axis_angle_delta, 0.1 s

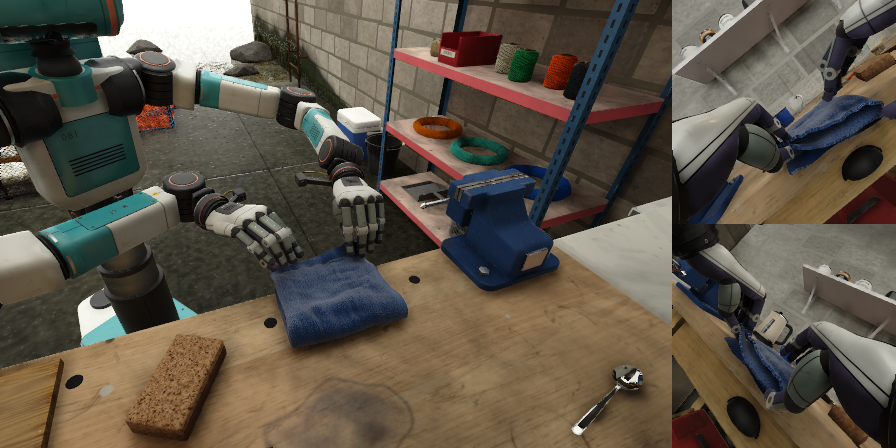R 613 2 186, 75 -2 -67, 67 -2 75, 56, tips 15 12 122, 21 83 123, 4 83 123, -13 83 119, -28 85 106. L 695 85 190, 46 -49 -74, -51 54 -67, 0, tips 17 -39 123, 22 -55 121, 3 -50 124, -13 -48 119, -28 -49 106. Camera 915 -318 566, -44 69 -58, 84 55 2

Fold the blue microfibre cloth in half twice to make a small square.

right position: -0.4 0.1 -0.3; rotation: -0.04 -0.98 0.21 4.7; gripper: 5.6; thumb: 0.0 0.0 0.0; index: 0.0 0.0 0.0; middle: 0.0 0.0 0.0; little: 0.0 0.0 0.0
left position: 0.1 0.0 0.0; thumb: 0.5 -4.0 -2.6; index: -0.3 2.2 -1.0; middle: 0.2 1.4 -0.9; ring: 0.0 0.0 0.0
